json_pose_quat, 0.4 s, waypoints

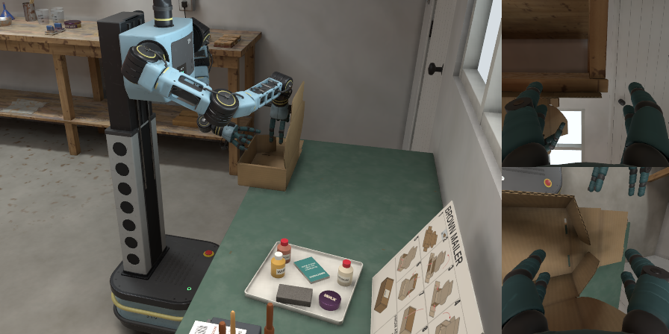R 434 152 877, -5 34 -94, 1 94 34, 107, tips 19 -62 131, 19 62 131, -19 62 131, -19 -62 131. L 294 290 751, 97 -1 -25, 1 100 0, 112, tips 19 67 131, 19 -66 131, -19 -66 131, -19 66 131. Base. Camera 768 -1582 1619, -22 86 -46, 97 25 1
{"right": {"position": [0.434, 0.152, 0.877], "rotation": [0.027, 0.001, -0.985, -0.172], "gripper": 0.107, "thumb": [0.019, -0.062, 0.131], "index": [0.019, 0.062, 0.131], "middle": [-0.019, 0.062, 0.131], "ring": [-0.019, -0.062, 0.131]}, "left": {"position": [0.294, 0.290, 0.751], "rotation": [0.614, 0.005, 0.790, -0.001], "gripper": 0.112, "thumb": [0.019, 0.067, 0.131], "index": [0.019, -0.066, 0.131], "middle": [-0.019, -0.066, 0.131], "ring": [-0.019, 0.066, 0.131]}, "base": [0.000, 0.000, 0.000]}

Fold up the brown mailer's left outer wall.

{"right": {"position": [0.435, 0.152, 0.812], "rotation": [0.025, 0.001, -0.984, -0.174], "gripper": 0.109, "middle": [-0.019, 0.061, 0.131]}, "left": {"position": [0.326, 0.288, 0.728], "index": [0.019, -0.066, 0.132]}}
